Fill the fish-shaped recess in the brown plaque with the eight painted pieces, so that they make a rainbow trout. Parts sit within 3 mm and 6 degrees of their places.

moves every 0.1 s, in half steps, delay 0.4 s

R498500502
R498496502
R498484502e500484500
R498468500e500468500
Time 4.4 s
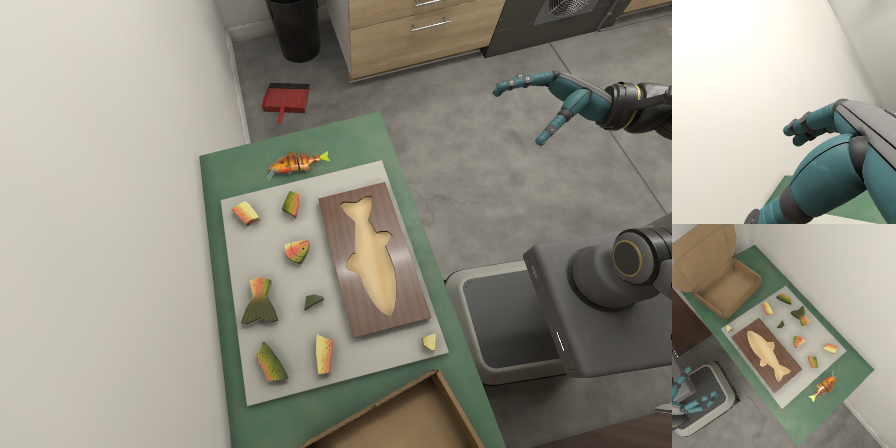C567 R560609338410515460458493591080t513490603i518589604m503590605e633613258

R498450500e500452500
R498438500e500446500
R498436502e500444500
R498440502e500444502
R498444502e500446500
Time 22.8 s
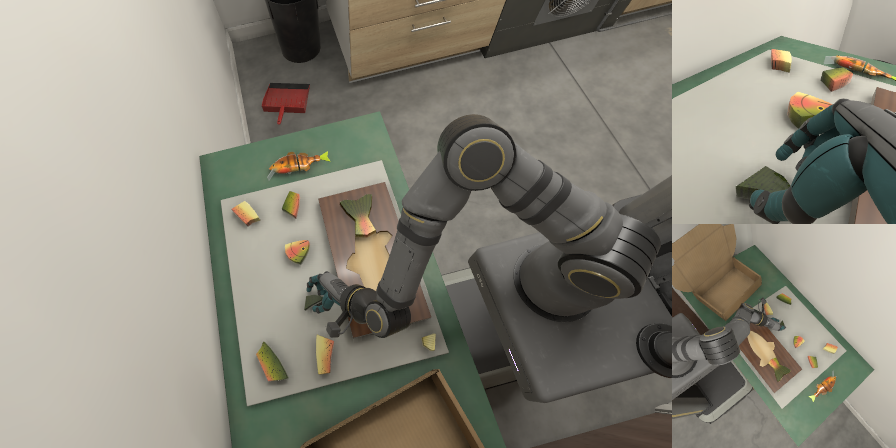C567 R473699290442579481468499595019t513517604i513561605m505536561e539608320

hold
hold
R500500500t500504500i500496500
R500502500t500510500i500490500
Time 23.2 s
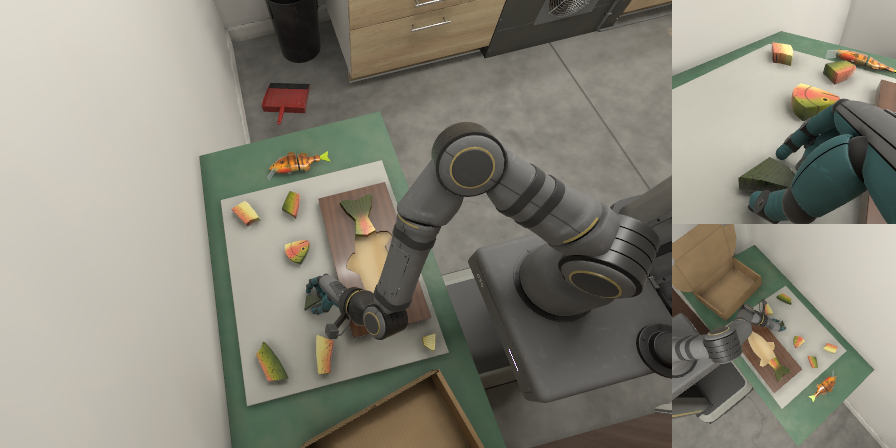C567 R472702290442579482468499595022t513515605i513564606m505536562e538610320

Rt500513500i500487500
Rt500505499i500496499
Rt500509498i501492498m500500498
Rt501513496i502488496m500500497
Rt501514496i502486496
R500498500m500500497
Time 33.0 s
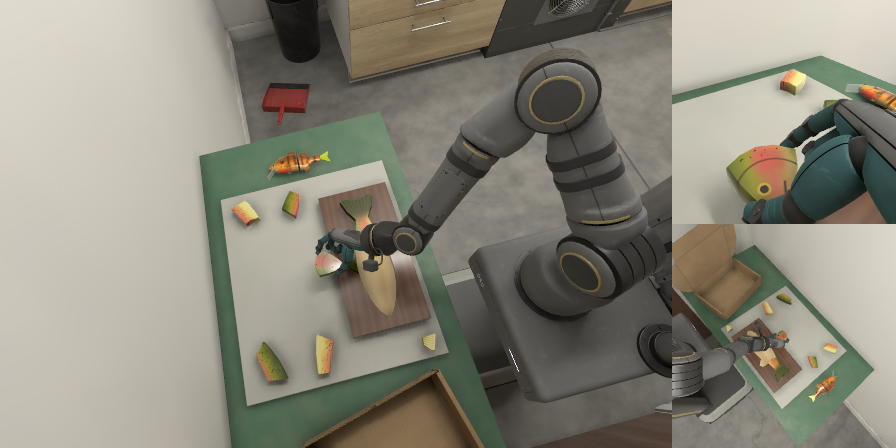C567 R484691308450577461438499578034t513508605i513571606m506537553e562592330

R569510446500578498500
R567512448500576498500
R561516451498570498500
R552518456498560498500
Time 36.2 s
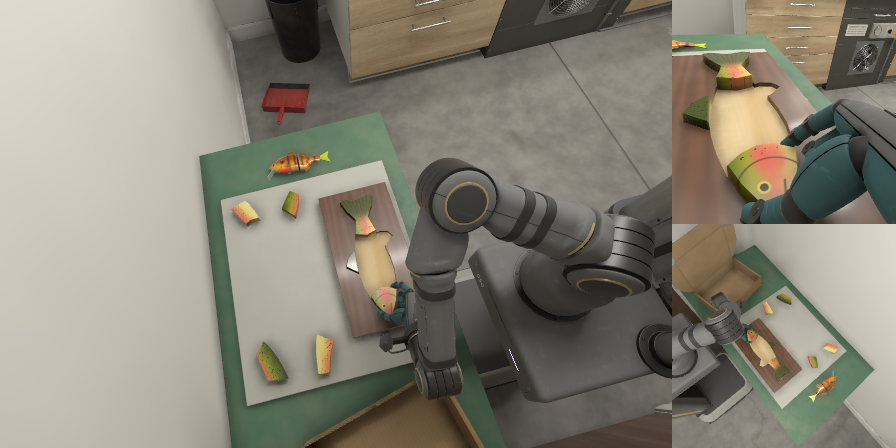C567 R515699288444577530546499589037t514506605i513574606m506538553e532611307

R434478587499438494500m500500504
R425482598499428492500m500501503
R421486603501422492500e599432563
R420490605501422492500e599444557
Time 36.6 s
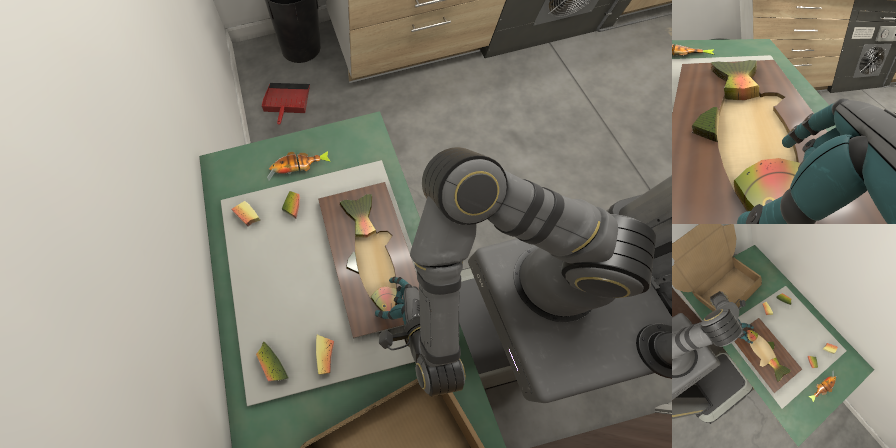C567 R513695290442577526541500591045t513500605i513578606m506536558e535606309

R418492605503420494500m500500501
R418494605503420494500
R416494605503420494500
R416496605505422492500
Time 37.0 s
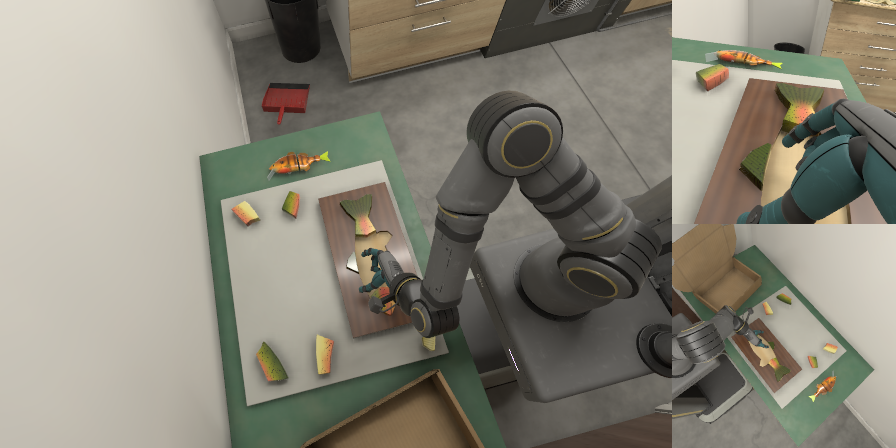C567 R500692305440580502503500600045t513500605i513578606m506536561e549593320

R416498605505422494500
R417500603507420495500
R416504605507422495500
R417504603506424497500
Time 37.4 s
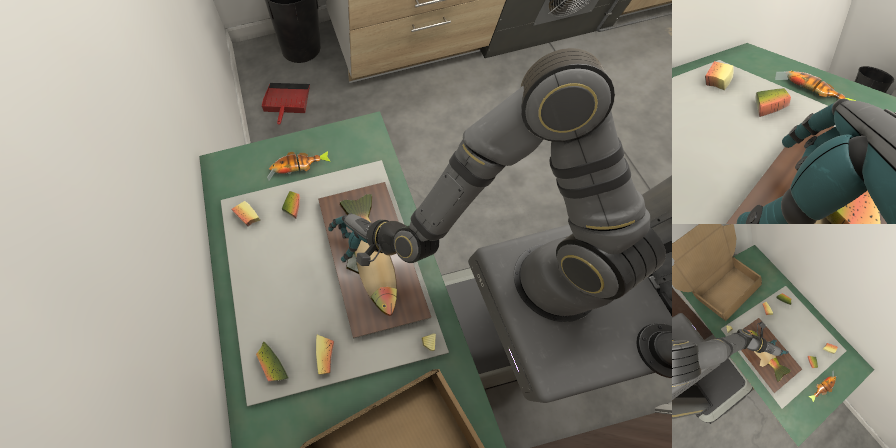C567 R486691321448582477458499591045t513500605i513578606m506536562e563589328

R423508594506432499500
R435510581504440498500e463630533
R450516560504456500500
R465516537502468500500
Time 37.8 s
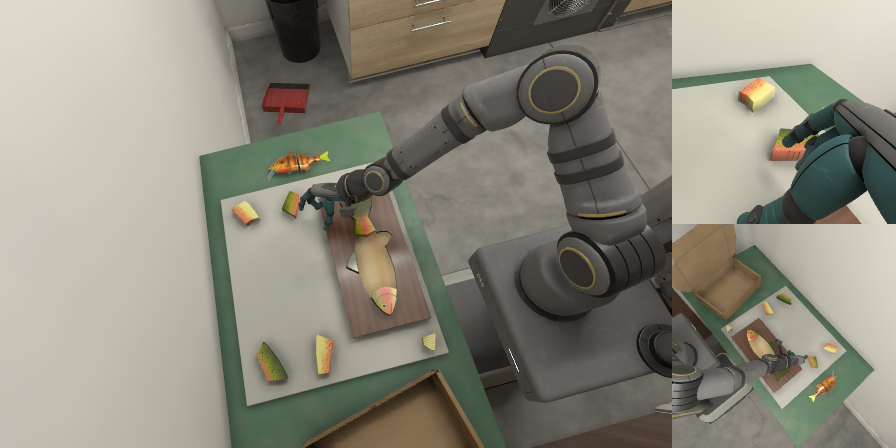C567 R472690338467585459421499561045t513500605i513578606m506536562e567599340

R480514518
R491506507502492500500
hold
hold
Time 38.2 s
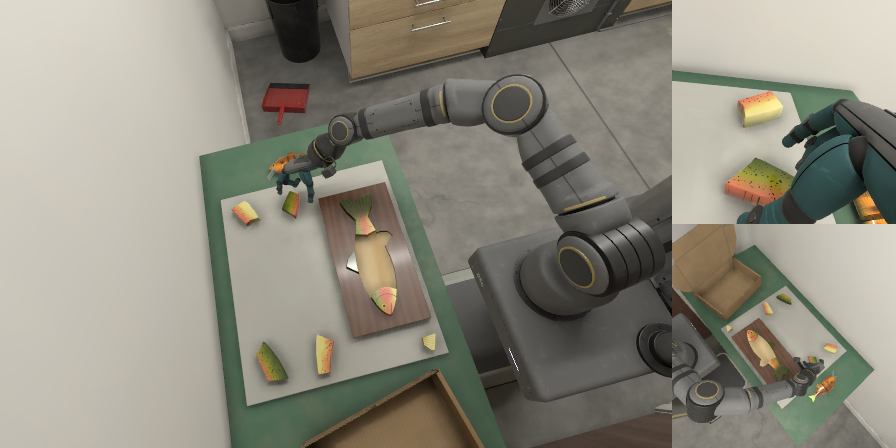C567 R461692352485587453404499528045t513500605i513578606m506536562e562621348

hold
hold
hold
R498500498
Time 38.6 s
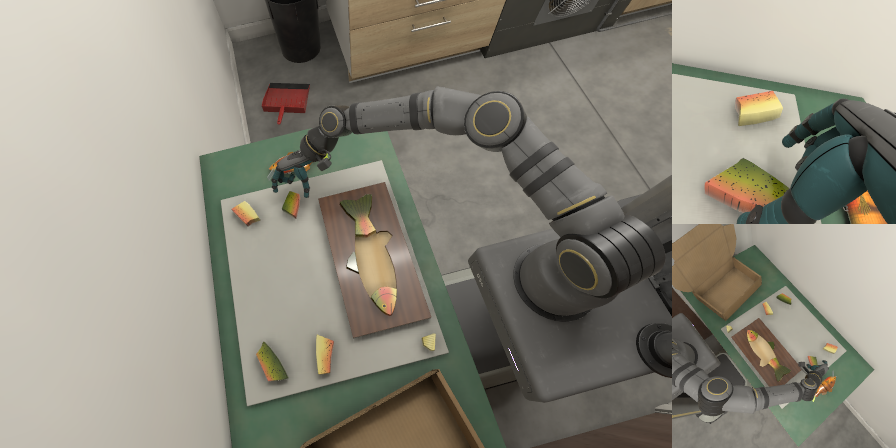C567 R459694355489587453402499520045t513500605i513578606m506536562e558627347

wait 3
R499510494t500501500i500498500
R497522490t500503500i500496500
R495534486500502500500
R495536488t500503500i500496500
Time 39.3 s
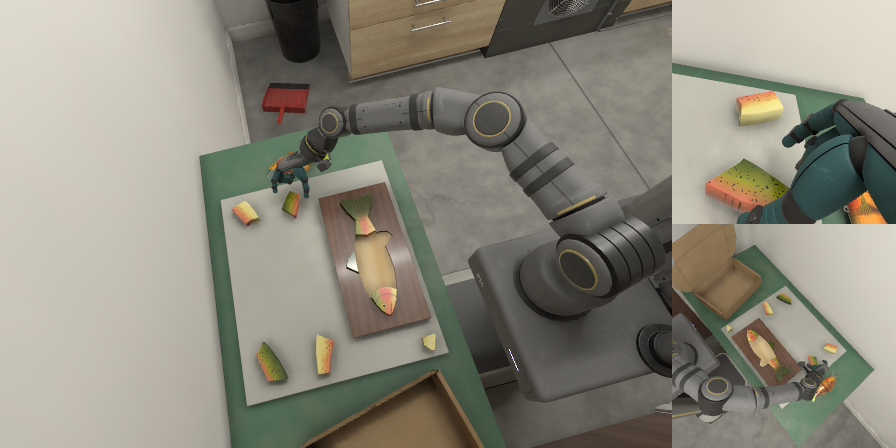C567 R458694355489588453402499520045t513500605i513578606m506536562e558627347

R497532492t500503500i500496500
R498524496i500496500
Rt500503500
R500506498
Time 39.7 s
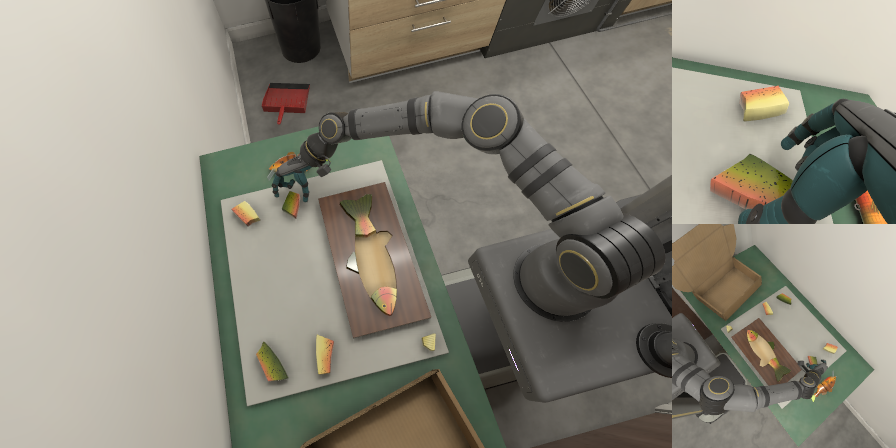C567 R458698353489588453402499521041t513502605i513575606m506536562e557628347

Rt500502500
Rt500499500i500499500
Rt500504500i500494500m500500499
Rt500503500i500497500m499500500
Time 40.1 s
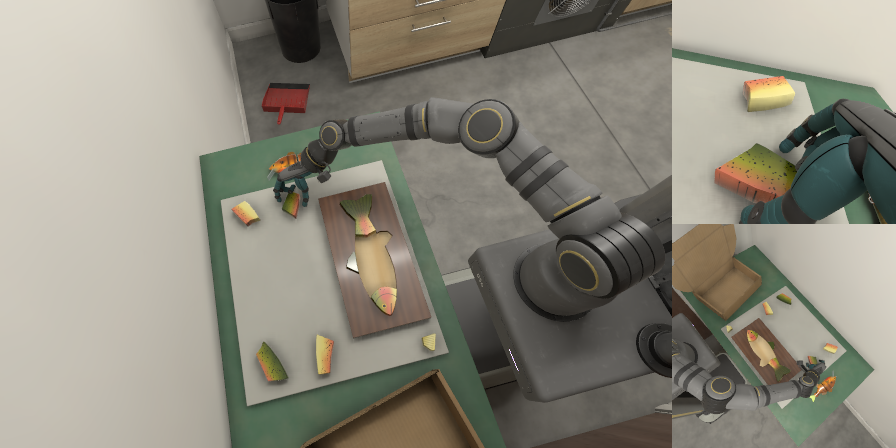C567 R458702352488588453402498521036t513505605i513571606m506536562e557631347

R500500500t500508500i500493500
Rt500510500i500495500
Rt500510500i500495500
Rt500509500i500494500
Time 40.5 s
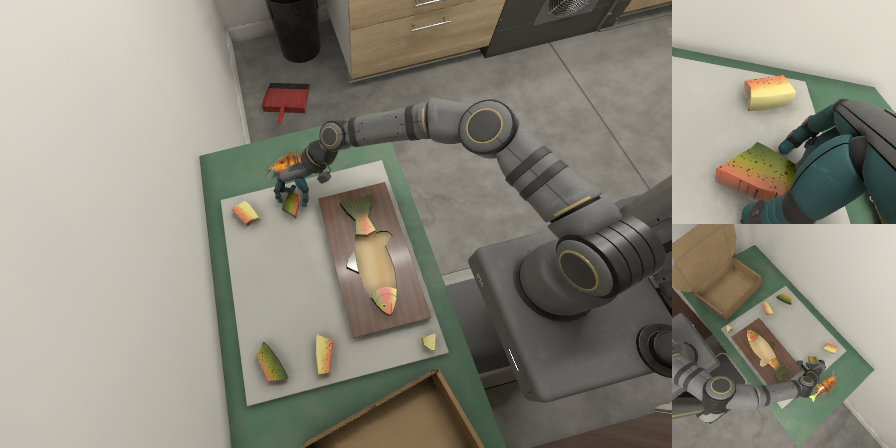C567 R458702352488588453402498521032t513507605i513568606m506536562e557631347

Rt500500499i500496500
Rt500504499i500493499
Rt500509498i501488497m501500497
Rt501514497i502486496
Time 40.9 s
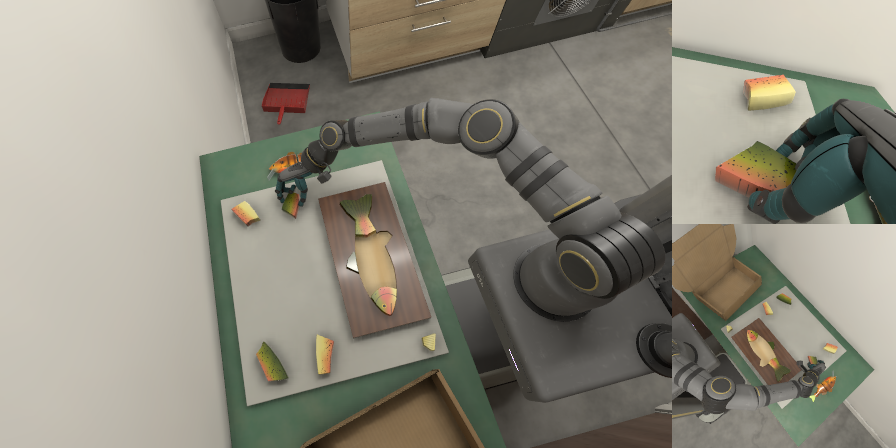C567 R458702352488588453402498521021t513516605i513563606m505536562e557631347

R500488498
R502474496500498500500t501516497i501487497m500500497
R519458486500496500500
R541448471500490500500t501515497m500500497
R569450448500484500500i502486497m500500497
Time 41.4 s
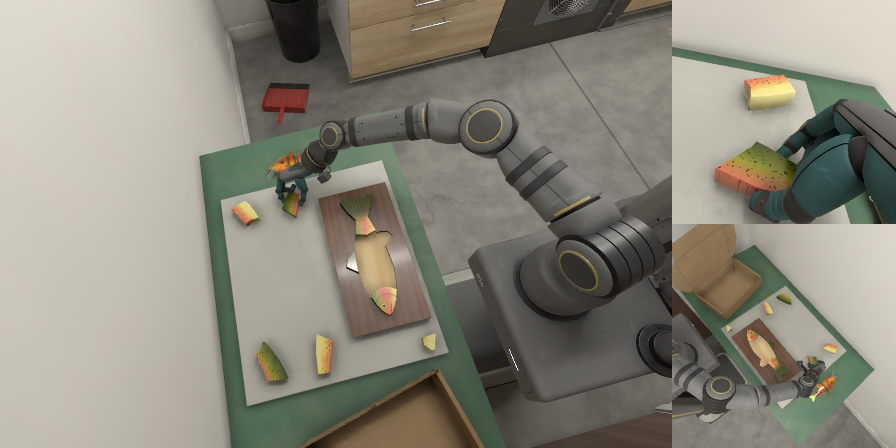C567 R458702352488588453402498521019t513516605i513560605m505536560e557631347

R590454432500478500500
R606466419498476500500
R612474416498474500500m500501498
R614486412498472500500
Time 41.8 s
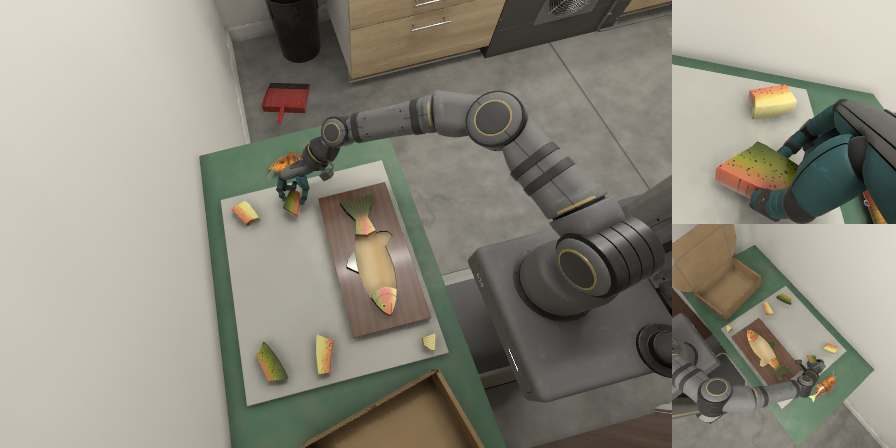C567 R461696350489588453402498519019t513517605i512561605m505536557e560626348

R614492414498472498500
R606502419498474498500
R590508432500478498500
R567518448500482500500
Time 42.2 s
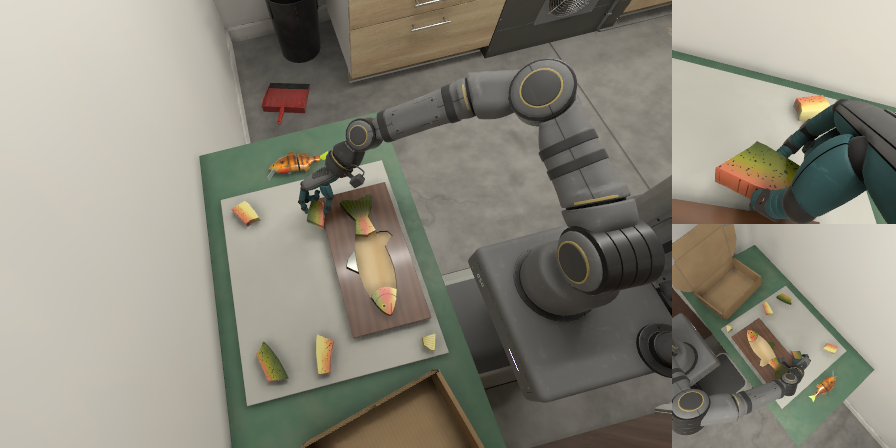C567 R475690340494588452400498509019t513517605i513561605m505537555e574614351

R543520466
R522516480498494500500
hold
hold
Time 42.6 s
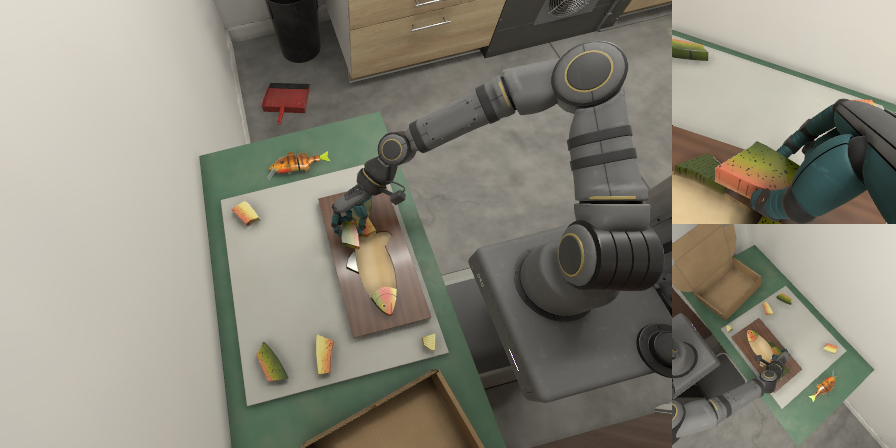C567 R496690324502588452400498492019t513517605i513560605m505538553e587609351

hold
hold
R498502502500500498500
R500504502500500496500
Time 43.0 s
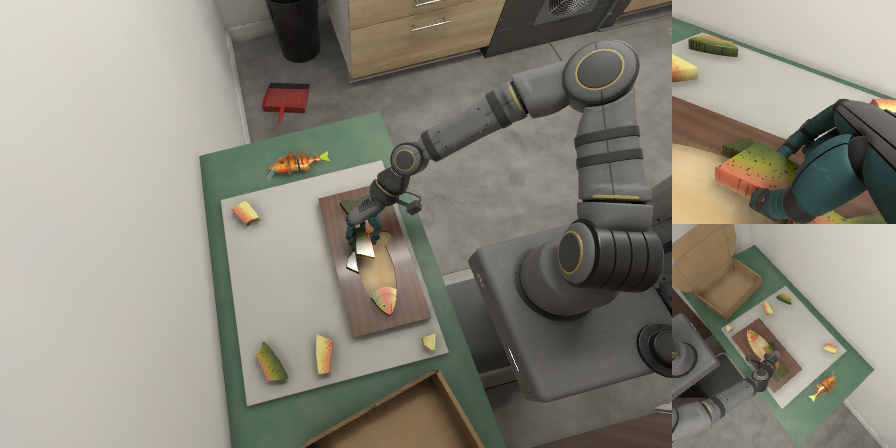C567 R502692320504588452401498487019t513517605i513560605m505538553e590609352

R500508504
R500510502
R498512502
R498512500
R498512500
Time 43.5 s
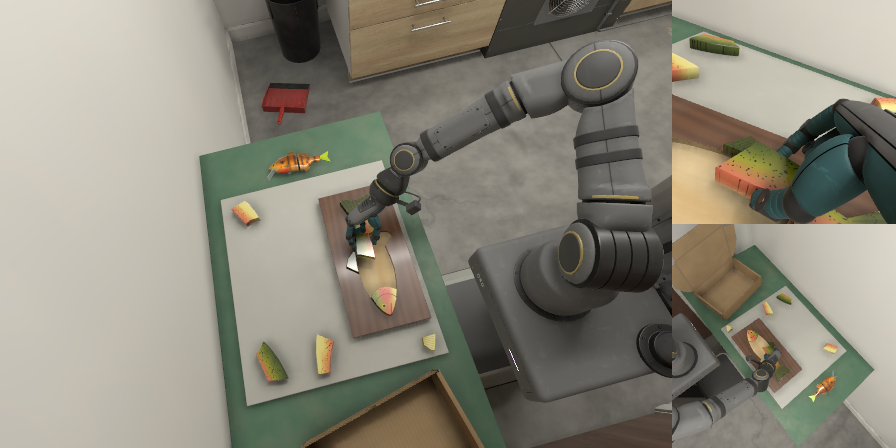C567 R502693320505587452401499487019t513517605i513560605m505538553e590609352

R498512500
R498512500
R498512500
R498512500
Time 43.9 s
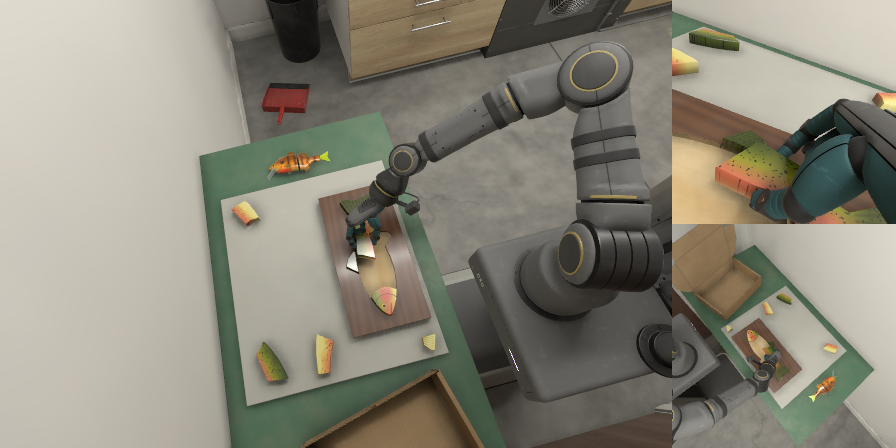C567 R502695320506587452401500487019t513517605i513561605m505538553e589610352

R498510502
R496508502
R496506502
R496506502
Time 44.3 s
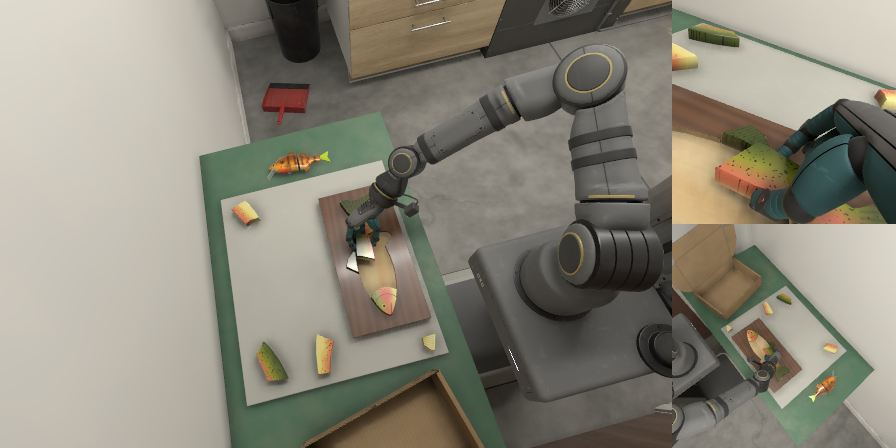C567 R502697320506587452401500487019t513517605i513561605m505538553e588612352

hold
hold
hold
Rt501511498i501489498
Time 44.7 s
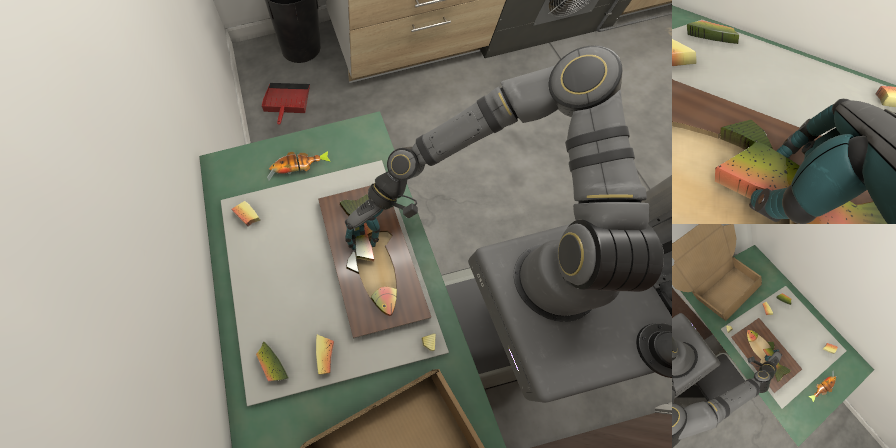C567 R502698321506587452401500487019t513517605i513560605m505538553e587613353

Rt500504499i500496499
Rt500499500i500501500
Rt500499500i500501500
Rt500498500i500502500
R498496498t500498500i500502500
R496480496t500494500i500506500m500500501
R489464487500498500500t500491500i500509500m500499505
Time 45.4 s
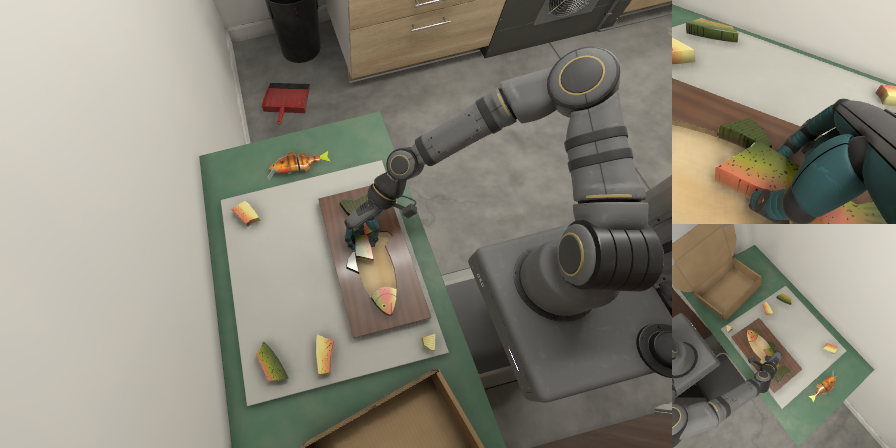C567 R501699321506587452401500487021t513516605i513562605m505538553e587613353

R469460465500492500500m500499506
R447468439500486500500m500499506e447492491
R425478415500482500500t500498500m500500505
R412484404500480500500
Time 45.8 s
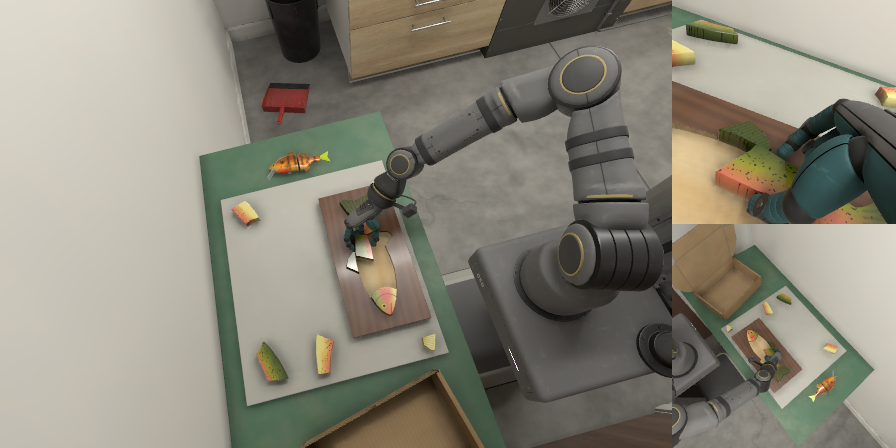C567 R501698321506587452401500487025t512513605i513564605m505538553e587613353

R409490396500478502500
R407492393500478502500
R409494394500478502500
R407496393500478502500
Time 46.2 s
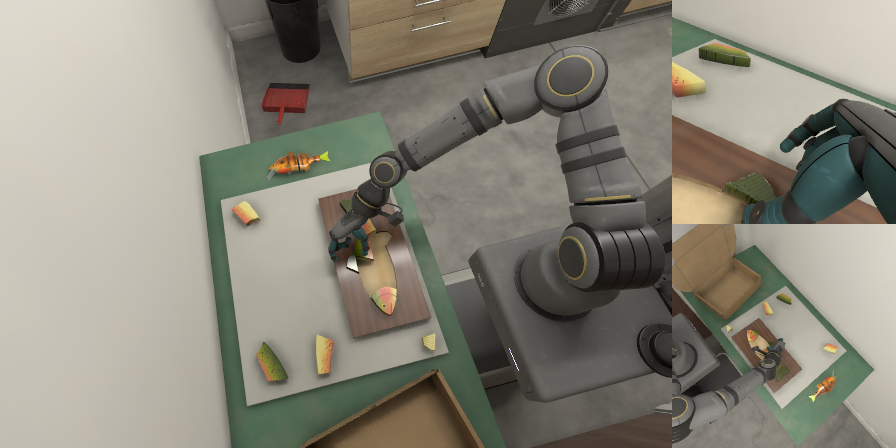C567 R492692310510587452402500479035t512506605i513572605m505536561e580610351

R407498393500478502500
R407500391500478502500
R409504394500478502500
R413506396500478502500
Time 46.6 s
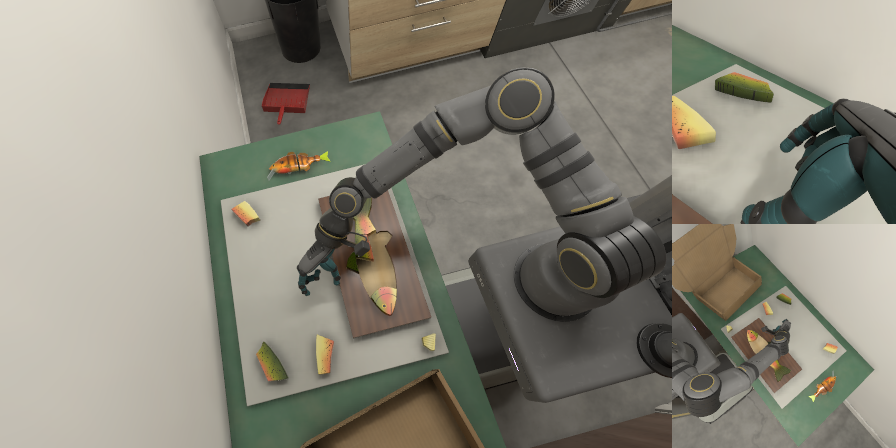C567 R477691292516587454406500466036t512506605i513572605m505536562e561613345

R422508407500482502500
R433510418500484502500
R451514439500490502500
R468516457500492502500
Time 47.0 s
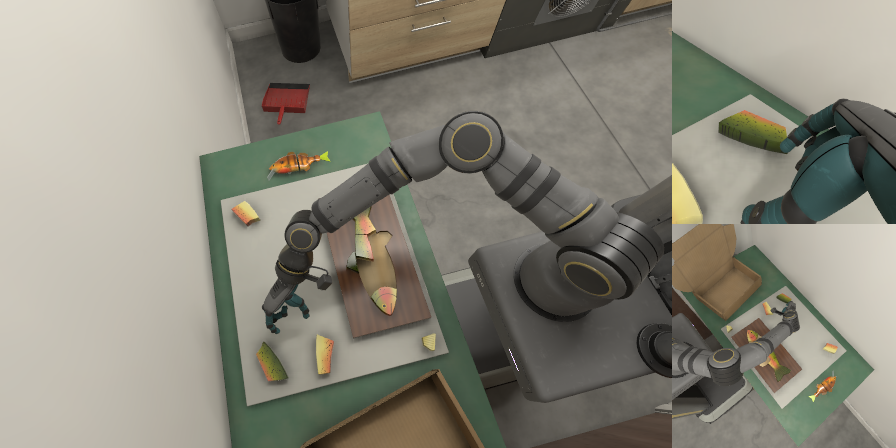C567 R463691276522587456411499455036t512506605i513572605m505536562e543619333

R484512478
hold
hold
hold
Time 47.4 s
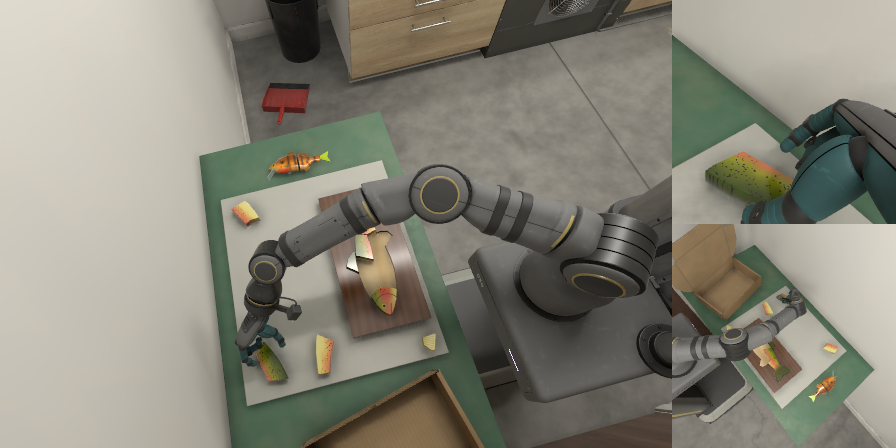C567 R450693260526587459417499445036t512506605i513572605m505536562e531629317

hold
hold
hold
hold
hold
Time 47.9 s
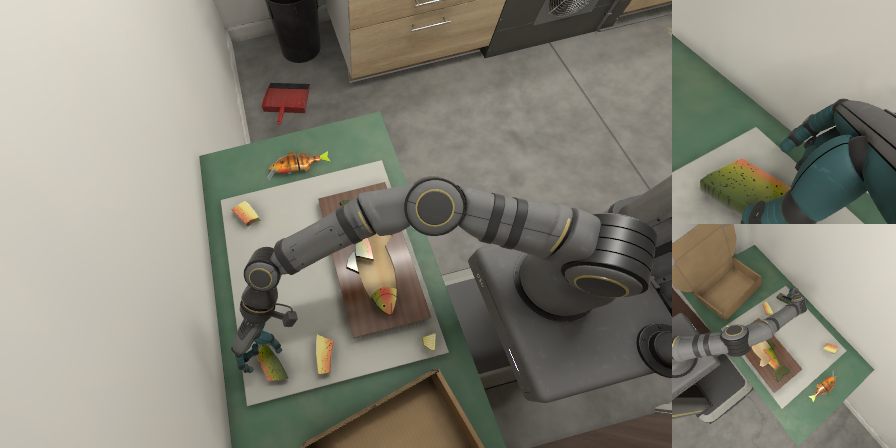C567 R449694258526587459417498444036t512506605i513572605m505536562e530632313

R502510498t500502500i500498500
R507522495t501507500i501493500m500500499
R509532493t500502500i500498500m499500500
R507534493i500501500m500500501
R504530496t500498500m500500501
R502524498
Rt500499500i500501500
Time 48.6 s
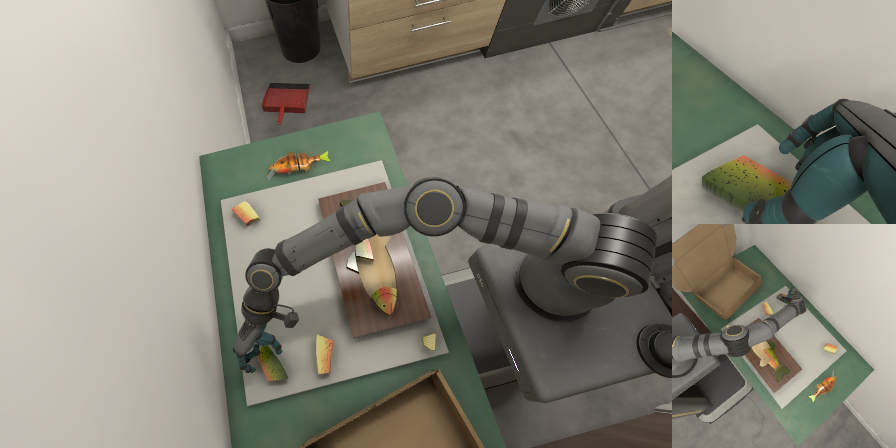C567 R450696258526587459417498444031t513509605i513568605m505537562e530632313

hold
hold
hold
R500500500t500505500i500494500
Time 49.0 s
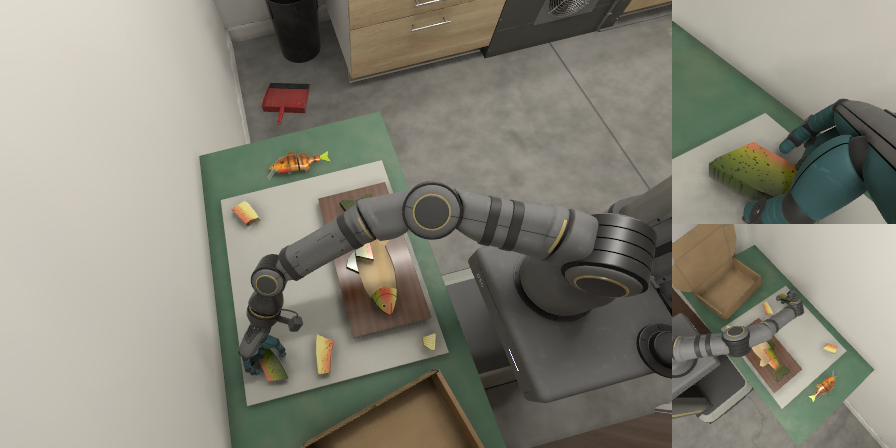C567 R450701257526587459417498444033t513508605i513571605m505536563e529635312

R500502500t500511500i500489500
Rt500511500i500488500
Rt500501500i500499500
Rt500504499i500495499m500500499
Rt501509498i501490498m500500497
Rt501513497i502486497
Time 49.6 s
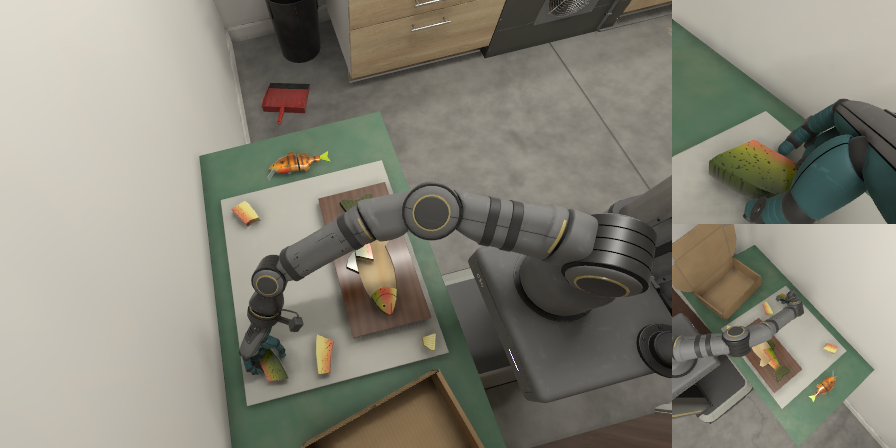C567 R450702257526587459417498444027t513511605i513566605m505536563e529636312

R500496500m500500497
R500486500500502500500t501514497i502486497m500500497
R502474502500504500500
R511466509500518500500m500500497
R520464518500536500500
R534466527500554500500
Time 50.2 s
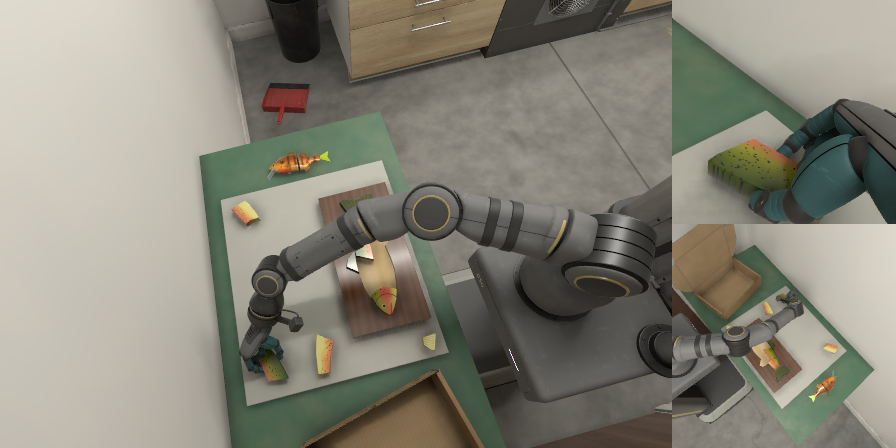C567 R450702257526587459417498444020t513516604i513561605m505537560e529636312

R543472534500568500500m500500498
R549478534500574498500
R551484537500578498500
R551488535500578498500m500501498
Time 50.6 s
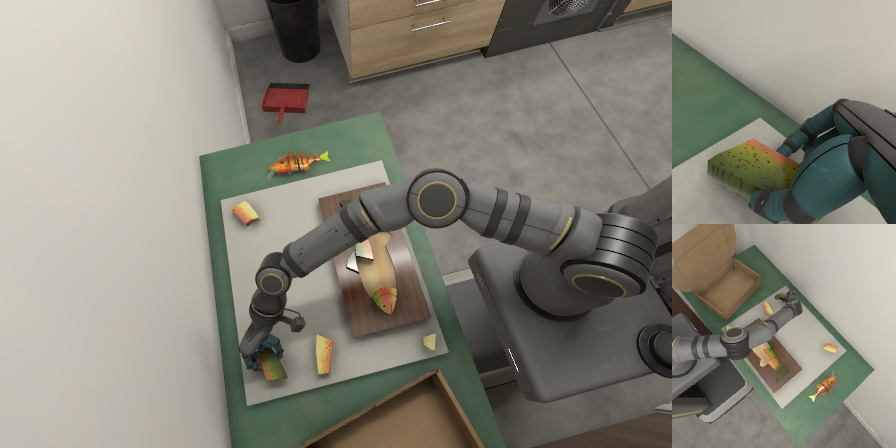C567 R451697258522588457412498452020t513516604i513561605m505537556e531628317

R549488536500580500500
R547488536500580500500
R545488536500580500500
R545490534502580500500
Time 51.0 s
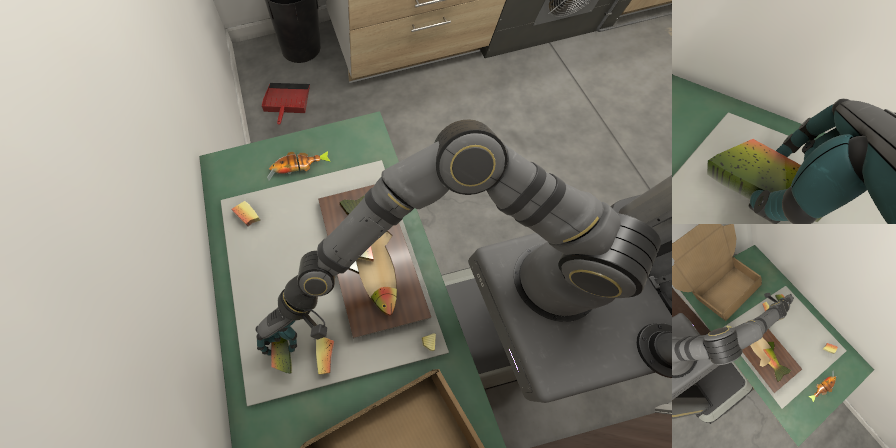C567 R458693263503587452400499492020t513516604i513561605m505537555e539607319

R545490532502580500500
R547492532502580498500
R548494530502578498500
R548498530502578498500
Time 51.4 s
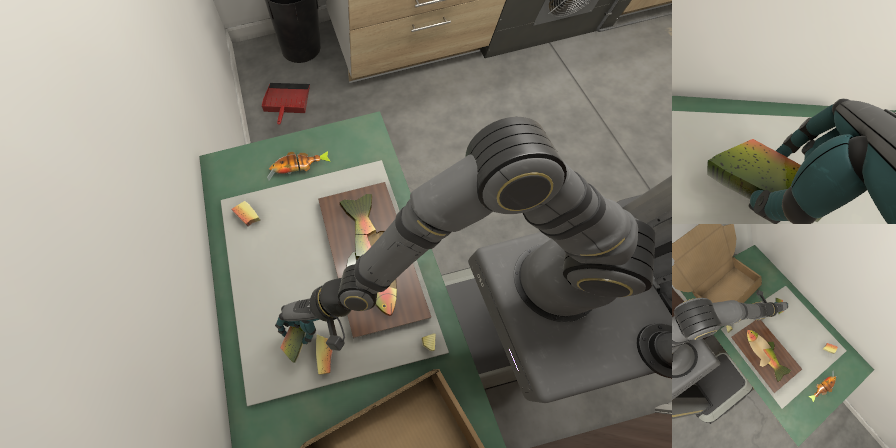C567 R466691270480587455408499539020t513516604i513561605m505538553e545590303

R546498528502580498500
R546500526500580496500e496508480
R546500524500580496500
R544502524500578498500
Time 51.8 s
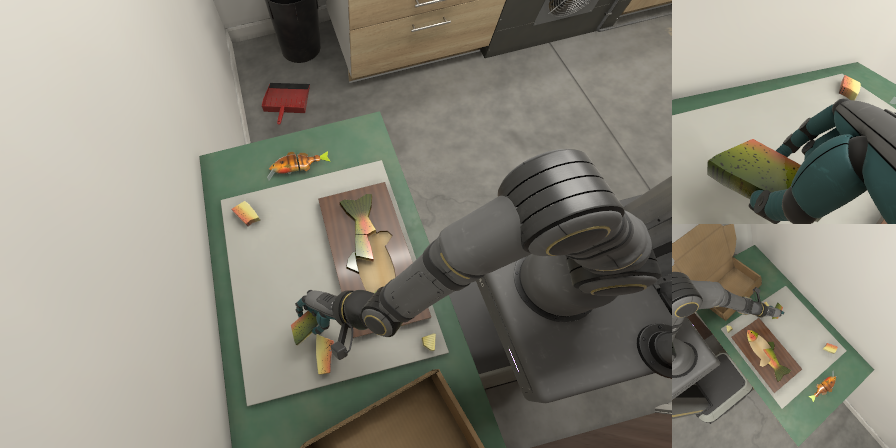C567 R473689277461587469436499577020t513516604i513561605m505538553e549584288

R542502526500578498500
R542502526498578498500
R540502526498580498500
R540504524498580498500
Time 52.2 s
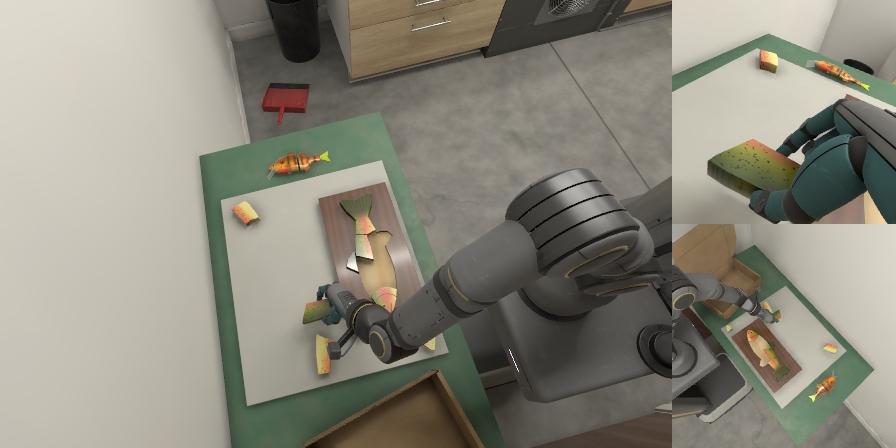C567 R480689282452587488473499596020t513516604i513561605m505538553e550585284

R538504525500578498500
R538506525500578498500
R538506529500578500500
R537508531498580500500
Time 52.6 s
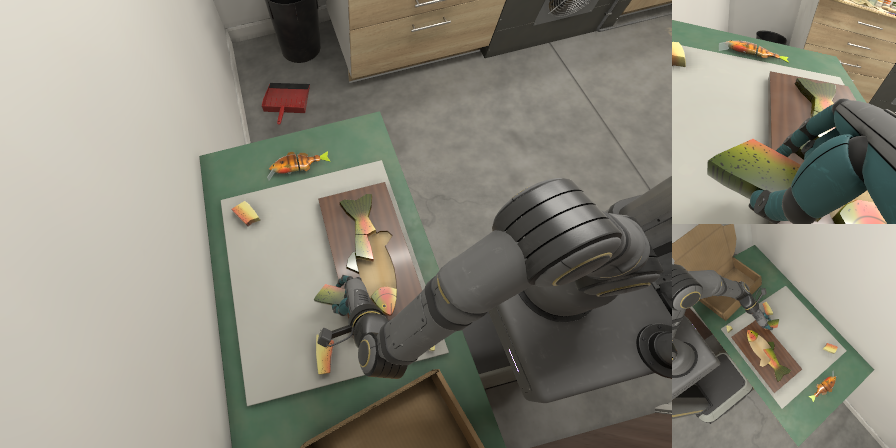C567 R489688290453587513526499597020t513516604i513561605m505538553e547587283

R535508531498578500500
R534510529498572500500
R528510527500562500500
R522514522500546500500t503514498
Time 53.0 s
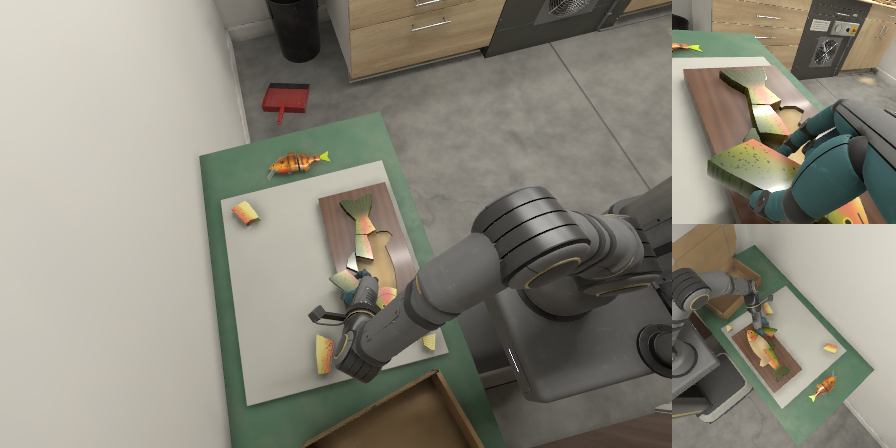C567 R496689295464587534567499574020t513516604i513561605m505538553e543592283

R517514516500532498500
R509512509500518498500
hold
R500502502500504500500t500513497
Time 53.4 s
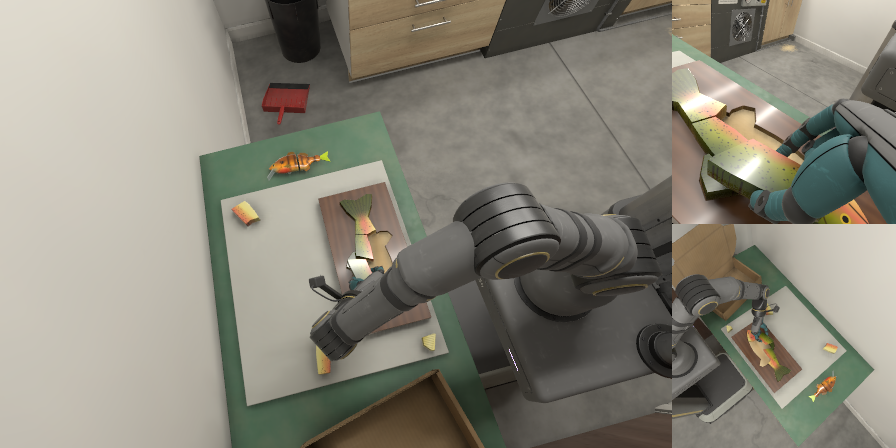C567 R503690300482587545592500539020t513516604i513561605m505538553e539596287

hold
hold
hold
R500500498498496500500
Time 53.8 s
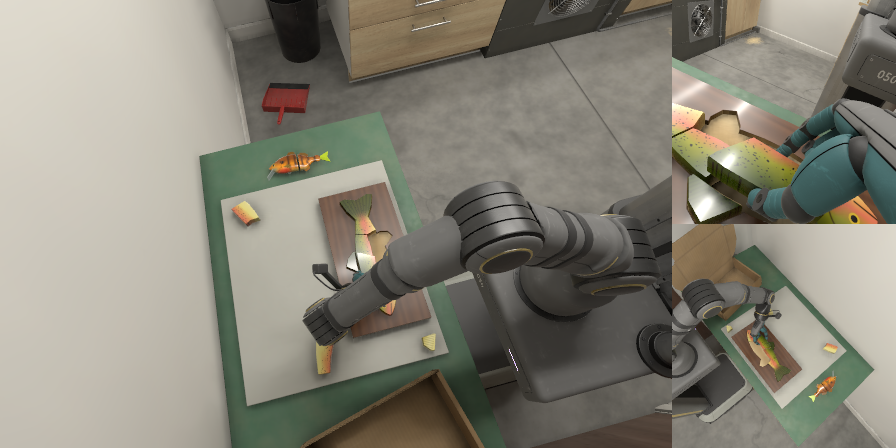C567 R505693303489587547597498525020t515516605i513561605m505538553e537598289

R500500498494494497500
R500502498
R498506500
R498510500
